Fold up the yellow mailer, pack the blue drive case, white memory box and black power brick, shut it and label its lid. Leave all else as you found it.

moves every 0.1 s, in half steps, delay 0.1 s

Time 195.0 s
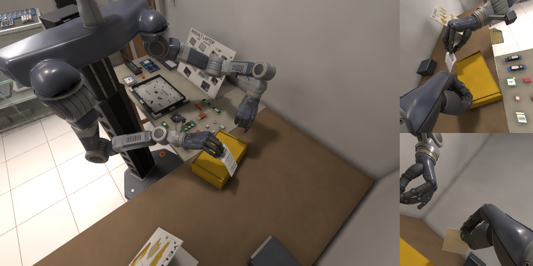C551 R518654359581553476551415485000t515541623i520551625m504553624r487547622l472549610e388672367 L542659395494599514542490590000t515459624i521449625m504451625r488449621l472415609e517635466

R490544532
R498534511
hold
Rt501509497i500492497m501496498
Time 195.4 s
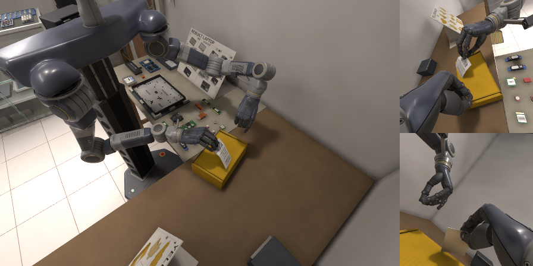C551 R515662368582553478551415487000t515541623i520550625m504552624r487547622l472549610e384671366 L542659395494599514542490590000t515459624i521449625m504451625r488449621l472415609e517635466

Rt501506498i500493497m501497498
R497500500 L496500496
R494514500i499494498 L484504467
R493530502 L473510435
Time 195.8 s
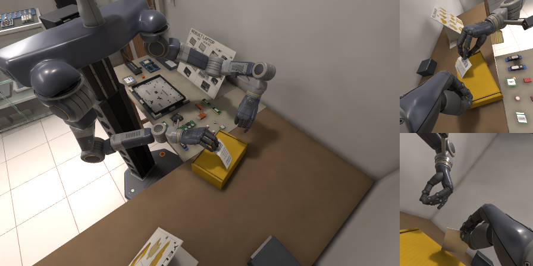C551 R515662368582553478551415487000t515540623i521550625m504552624r487547622l472549610e384671366 L541659395494599514542490590000t515459624i521449625m504451625r488449621l472415609e517636466

R492536503 L467514421e506496454
R487538505 L465514419500498500500e506494454
R488534508500498500500 L466518425
R488528508 L466524431
